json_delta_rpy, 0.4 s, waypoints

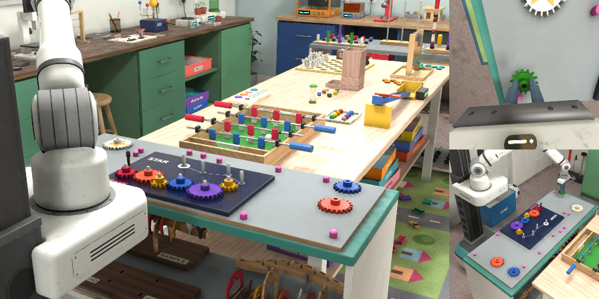R 503 458 79, 1 1 -100, 0 -100 -1, 23. Base. Camera -703 -770 637, 82 46 -34, 49 -87 0

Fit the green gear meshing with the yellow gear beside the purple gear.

{"arm": {"position": {"x": 13.1, "y": -93.4, "z": 30.8}, "rotation": {"roll": -0.4, "pitch": 0.1, "yaw": -0.5}, "grip": 0.00}, "base": {"forward": 0.1, "left": 0.0, "turn_left": 0.0}}
